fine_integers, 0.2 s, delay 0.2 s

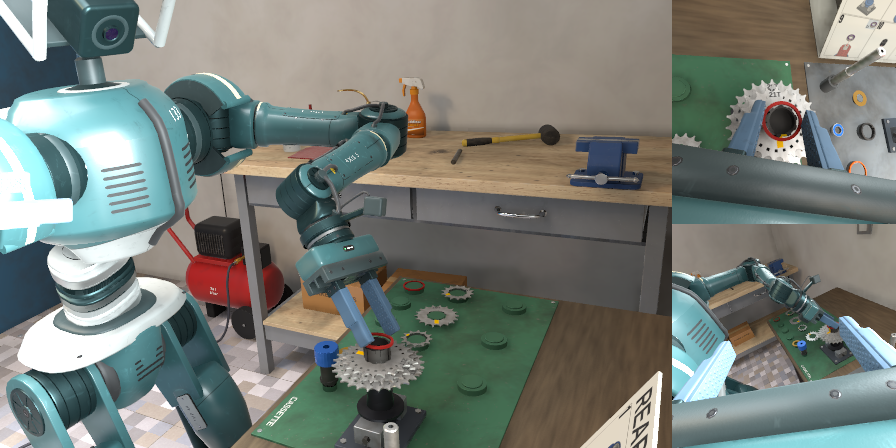R 266 -289 389, 32 93 -19, 94 -34 -6, 110. L 488 -29 151, 61 -29 -74, -28 -95 15, 39. Base. Camera 792 -633 536, -47 82 -33, 88 48 -7
26612,-28881,38925,-16375,-10954,-12920,11000,48801,-2910,15120,27061,-3119,10042,3949,0,0,0

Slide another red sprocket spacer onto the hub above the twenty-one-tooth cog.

26610,-28880,38927,-16376,-10956,-12920,11000,48798,-3005,14946,27056,-3129,10050,3163,-22,12,1
